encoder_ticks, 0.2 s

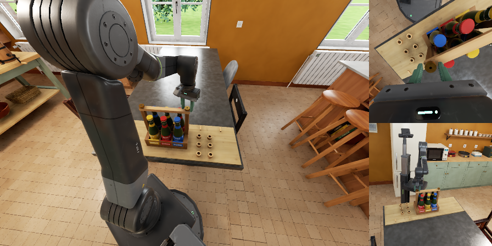R joints 65 26 83 0 71 -168, 201 -450 307, 0 0 -100, 97 24 0, 40. Torso joints 466. Base. Head -49 48. Camera -118 -61 745, 44 -50 -74, -75 -66 0
2783,2340,2995,2049,2856,134,40,466,0,0,2048,1492,2594

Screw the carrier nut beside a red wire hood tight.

2783,2340,2995,2049,2857,135,17,466,0,0,2048,1494,2594
